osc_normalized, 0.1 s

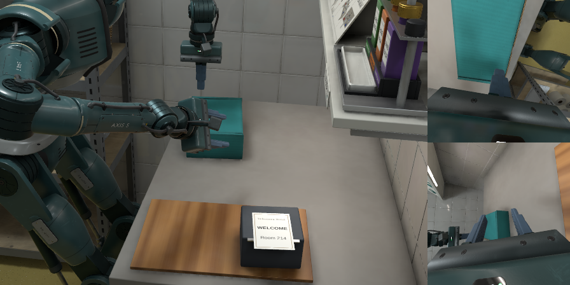R 466 -162 970, 53 72 -45, 20 -62 -76, 54. L 369 158 946, 0 -1 -100, -100 -6 0, 0. Base. Camera 586 -1295 1555, -11 87 -48, 99 13 2

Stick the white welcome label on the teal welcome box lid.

[0.039, -0.130, 0.005, 0.067, 0.014, -0.106, 0.03, 0.000, 0.000, 0.000, 0.000, 0.000, 0.000, 1.00, 0.000, 0.000, 0.000]
